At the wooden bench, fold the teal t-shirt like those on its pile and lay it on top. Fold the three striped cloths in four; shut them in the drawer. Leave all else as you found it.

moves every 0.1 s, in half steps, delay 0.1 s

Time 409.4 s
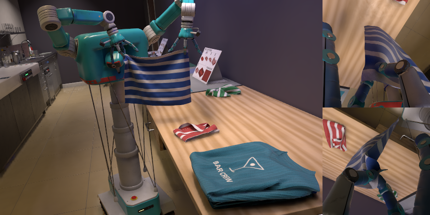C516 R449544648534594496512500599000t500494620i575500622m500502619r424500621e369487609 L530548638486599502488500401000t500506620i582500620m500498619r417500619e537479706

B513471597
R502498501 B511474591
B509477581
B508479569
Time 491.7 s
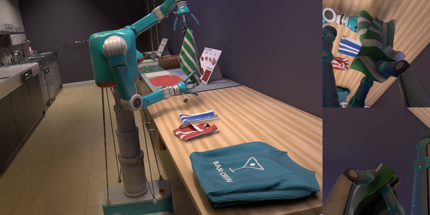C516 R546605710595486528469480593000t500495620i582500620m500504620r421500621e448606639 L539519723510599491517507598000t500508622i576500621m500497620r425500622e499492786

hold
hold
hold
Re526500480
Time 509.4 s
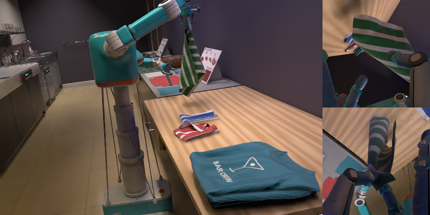C516 R540518711506598516401508493000t500496619i583500619m500504620r421500621e512491638 L511596761549527417586500551046t500530623i596500609m500470623r404500608e418570831

R500496500502532505500
R497496501502532505500
R497496501502532505500
R499496502502534505500e496490500
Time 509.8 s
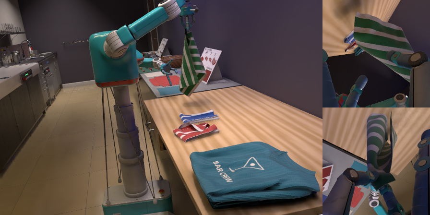C516 R540518711506599516401503517000t500496619i583500619m500504620r421500621e512490638 L511596761549527417586500551046t500530623i596500609m500470623r404500608e418570831

R499496502503534504500
R498494499503534504500
R498494499502534505500
R499494502502532505500
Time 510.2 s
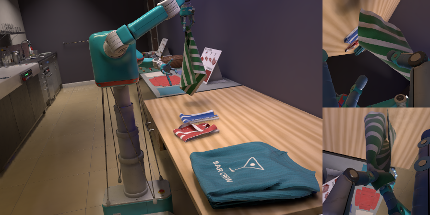C516 R540517711506598516409499541000t500496619i583500619m500504620r421500621e511489638 L511596761549527417586500551046t500530623i596500609m500470623r404500608e418570831

R499496502502532505500
R497496501502534505500
R497496501502534505500
R497496501502532505500
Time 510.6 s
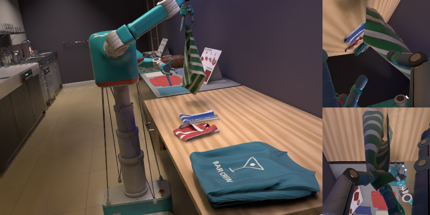C516 R540517711506599516422495563000t500496619i583500619m500504620r421500621e511488639 L511596761549527417586500551046t500530623i596500609m500470623r404500608e418570831

R497496501502532505500
R499496502503532504500
R500496500503534504500e496490500
R498494499502534505500
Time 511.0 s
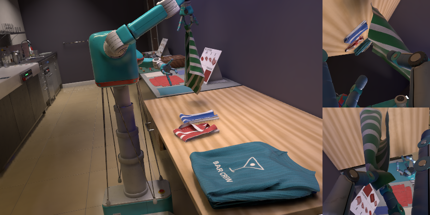C516 R540517712506598516440491580000t500496619i583500619m500504620r421500621e511488639 L511596761549527417586500551046t500530623i596500609m500470623r404500608e418570831

R497494501502532505500
R497496501502532505500
R500496500502534505500
R500496500502534505500
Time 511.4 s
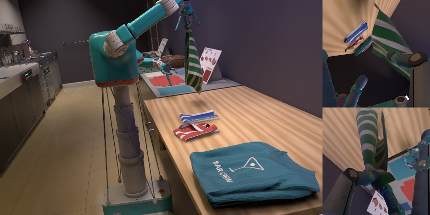C516 R540516712506598516463487592000t500496619i583500619m500504620r421500621e510486639 L511596761549527417586500551046t500530623i596500609m500470623r404500608e418570831

R497496501500532504500
R497494501501532503500
R499494502503534504500
R500496500502534505500e495490502
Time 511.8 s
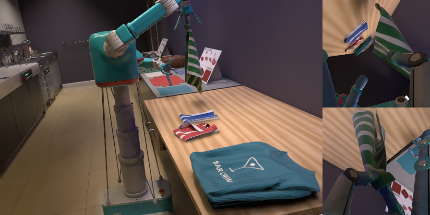C516 R540516712507599516487485598000t500496619i583500619m500504620r421500621e509485640 L511596761549527417586500551046t500530623i596500609m500470623r404500608e418570831

R497496501502532505500
R497494501502532505500
R497496501502534505500
R500496500502534505500
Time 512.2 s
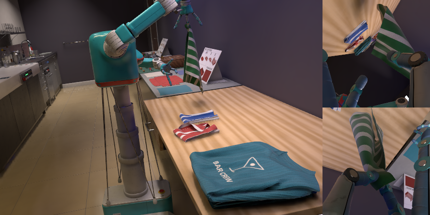C516 R540515712506599516509484598000t500496619i583500619m500504620r421500621e508484640 L511596761549527417586500551046t500530623i596500609m500470623r404500608e418570831

R497496501503532504500
R497496501503532504500
R497496501502534505500
R500496500502534505500
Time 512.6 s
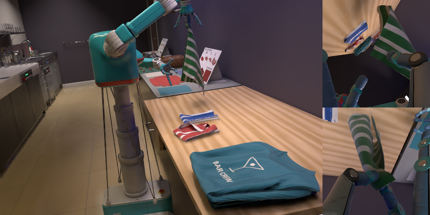C516 R540515712506598516537483591000t500496619i583500619m500504620r421500621e508483640 L511596761549527417586500551046t500530623i596500609m500470623r404500608e418570831

R499496502502532505500
R497494501502532505500e493490501
R497496501502534505500
R498496499503534504500
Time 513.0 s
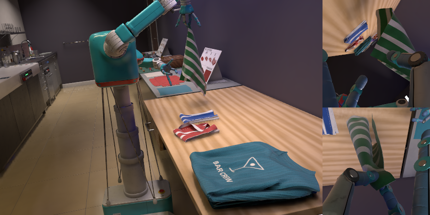C516 R540515713506599516560484579000t500496619i583500619m500504620r421500621e507482641 L511596761549527417586500551046t500530623i596500609m500470623r404500608e418570831

R498496499503532504500
R500494500502532505500
R499494502502534505500
R497496501502534505500
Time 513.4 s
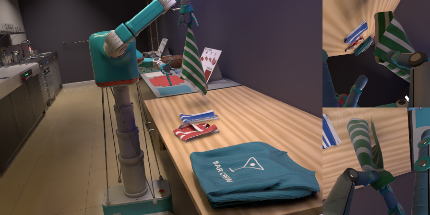C516 R540514713506598516578485561000t500496619i583500619m500504620r421500621e507481641 L511596761549527417586500551046t500530623i596500609m500470623r404500608e418570831

R497496501502532505500
R498496499502532505500
R497496501502534505500e492490503
R497496501502534505500
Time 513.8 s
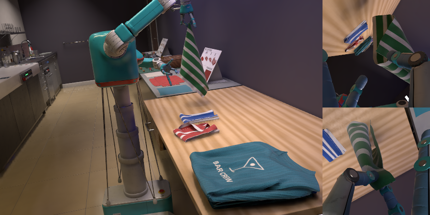C516 R540514713506599516591488539000t500496619i583500619m500504620r421500621e506480641 L511596761549527417586500551046t500530623i596500609m500470623r404500608e418570831

R497496501501530503500
R500498500501526503500
R500496500501520503500
R497496501501514503500
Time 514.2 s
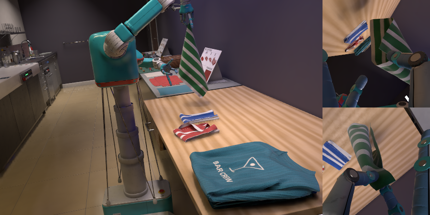C516 R540514713507598516597490520000t500496619i583500619m500504620r421500621e505479641 L511596761549527417586500551046t500530623i596500609m500470623r404500608e418570831

hold
hold
hold
hold
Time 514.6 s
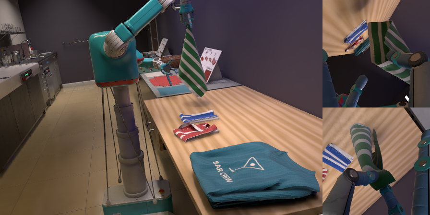C516 R540514713506599516599491514000t500496619i583500619m500504620r421500621e505479642 L511596761549527417586500551046t500530623i596500609m500470623r404500608e418570831

hold
hold
hold
hold
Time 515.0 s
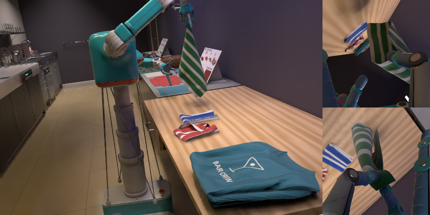C516 R540514713506599516599491514000t500496619i583500619m500504620r421500621e505479642 L511596761549527417586500551046t500530623i596500609m500470623r404500608e418570831

hold
hold
hold
hold
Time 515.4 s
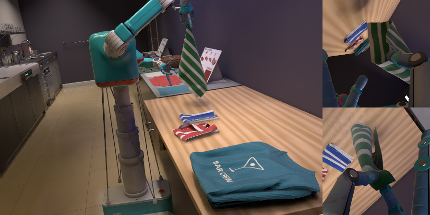C516 R540514713506599516599491514000t500496619i583500619m500504620r421500621e505479642 L511596761549527417586500551046t500530623i596500609m500470623r404500608e418570831

hold
hold
hold
hold
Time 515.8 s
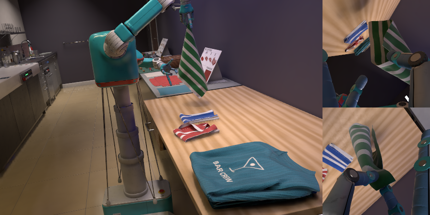C516 R540514713506599516599491514000t500496619i583500619m500504620r421500621e505479642 L511596761549527417586500551046t500530623i596500609m500470623r404500608e418570831

hold
hold
hold
hold
